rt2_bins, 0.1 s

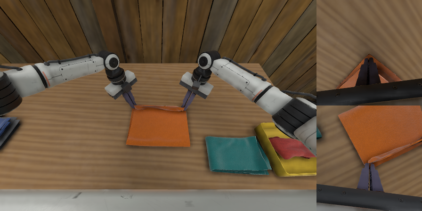R 531 -131 795, -11 20 -97, 59 80 10, 4. L 542 127 796, -5 -20 -98, 75 -65 10, 3. Base. Head 0 55. Camera 142 0 1351, 58 0 -81, 0 -100 0

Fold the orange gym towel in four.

0 129 128 128 128 136 129 249 128 128 128 128 134 127 250 128 128 128 128 128
